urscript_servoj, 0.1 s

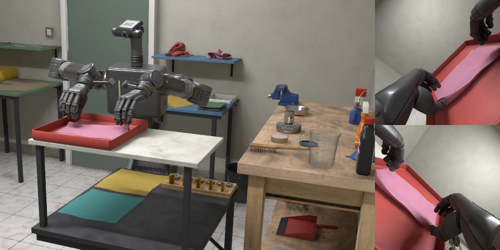R joints 111 9 -98 63 -129 59 -116, 722 -5 365, 44 -5 -90, 90 8 43, 33, tips 15 23 124, 21 71 125, 4 70 125, -12 71 121, -28 72 110. L joints 97 33 -74 67 61 -48 21, 744 193 362, 44 -5 -90, -86 27 -43, 32, tips 15 -23 124, 21 -70 125, 4 -71 125, -13 -71 122, -28 -73 109. Torso joints 253. Base. Camera 2230 745 767, -95 -20 -25, -22 98 3
servoj([1.9326, 0.1493, -1.7141, 1.1031, -2.2588, 1.0308, -2.0222]) # right
rq_move(168) # right
set_thumb([0.015, 0.023, 0.124]) # right
set_index([0.021, 0.071, 0.125]) # right
set_middle([0.004, 0.070, 0.125]) # right
set_ring([-0.012, 0.071, 0.121]) # right
set_little([-0.028, 0.072, 0.110]) # right
servoj([1.6906, 0.5781, -1.2848, 1.1650, 1.0566, -0.8419, 0.3682]) # left
rq_move(170) # left
set_thumb([0.015, -0.023, 0.124]) # left
set_index([0.021, -0.070, 0.125]) # left
set_middle([0.004, -0.071, 0.125]) # left
set_ring([-0.013, -0.071, 0.122]) # left
set_little([-0.028, -0.073, 0.109]) # left
set_torso([0.253])
set_base([0.000, 0.000, 0.0000])

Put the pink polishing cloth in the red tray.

servoj([1.9345, 0.1499, -1.7082, 1.1011, -2.2364, 1.0387, -2.0362]) # right
rq_move(167) # right
set_thumb([0.015, 0.022, 0.124]) # right
set_index([0.022, 0.071, 0.125]) # right
set_middle([0.004, 0.071, 0.125]) # right
set_ring([-0.012, 0.070, 0.122]) # right
servoj([1.6976, 0.5753, -1.2848, 1.1609, 1.0724, -0.8630, 0.3584]) # left
rq_move(168) # left
set_middle([0.004, -0.072, 0.126]) # left
set_little([-0.027, -0.073, 0.110]) # left
set_base([0.000, 0.000, -0.0001])
